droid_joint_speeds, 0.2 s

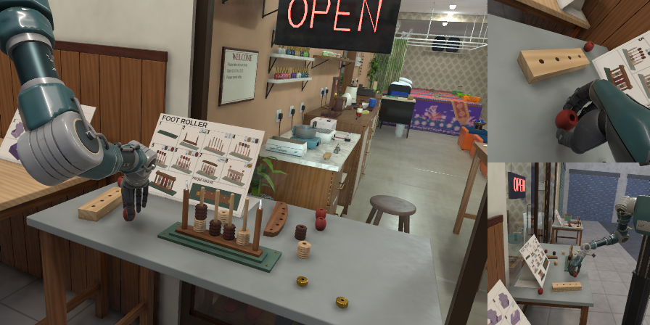R joints -43 13 33 107 55 -43 -40, 220 -391 42, 1 -1 -100, 100 0 1, 30, tips 15 24 124, 21 69 125, 4 69 125, -12 64 122, -28 66 109. Torso joints 885. Base. Camera -784 -303 504, 88 -38 -28, -37 -93 9

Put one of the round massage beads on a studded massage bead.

[-0.01, 0.29, 0.44, -0.06, 0.35, -0.27, 0.07, 0.85, -0.004, 0.007, -0.003, 0.000, -0.006, 0.001, 0.000, 0.000, 0.000, 0.000, 0.000, 0.000, 0.000, 0.000, 0.000, -0.002, 0.000, 0.000, 0.00]
